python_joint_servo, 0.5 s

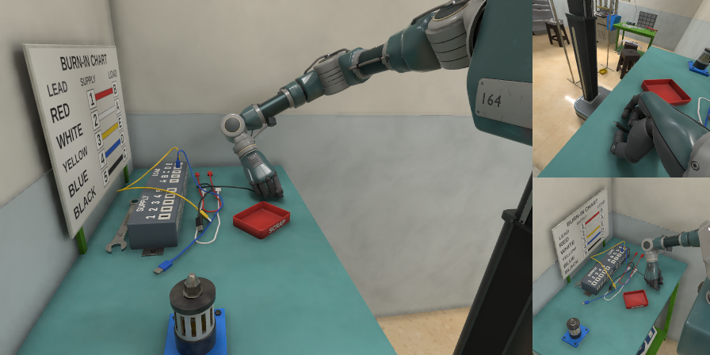R joints 48 68 -76 73 118 -90 -94, 339 -382 821, -44 -6 -90, -16 99 1, 13, tips 17 27 106, 18 67 108, 7 43 74, -10 41 65, -21 39 60. Torso joints 738. Base. Camera 516 367 1194, -17 -91 -39, -98 17 4
arm.servo_j([0.844, 1.187, -1.331, 1.279, 2.057, -1.576, -1.641])
arm.gripper.move(0.013)
arm.move_thumb(0.017, 0.027, 0.106)
arm.move_index(0.018, 0.067, 0.108)
arm.move_middle(0.007, 0.043, 0.074)
arm.move_ring(-0.010, 0.041, 0.065)
arm.move_little(-0.021, 0.039, 0.060)
torso.move(0.738)
base.move(0.000, 0.000, 0.000)

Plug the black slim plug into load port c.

arm.servo_j([0.865, 1.181, -1.321, 1.255, 2.054, -1.610, -1.640])
arm.move_thumb(0.017, 0.027, 0.107)
arm.move_index(0.017, 0.066, 0.108)
arm.move_ring(-0.010, 0.041, 0.066)
arm.move_little(-0.022, 0.040, 0.059)
